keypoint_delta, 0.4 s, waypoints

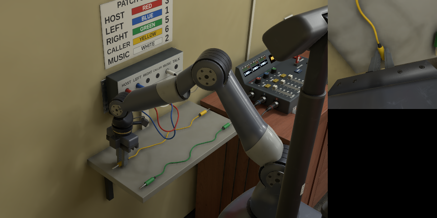R -145 934 1145, -5 100 -4, 74 1 -67, 13. Camera 953, 0 53 85, 100 0 0

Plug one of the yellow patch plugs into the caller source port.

R482474468508499494484499507
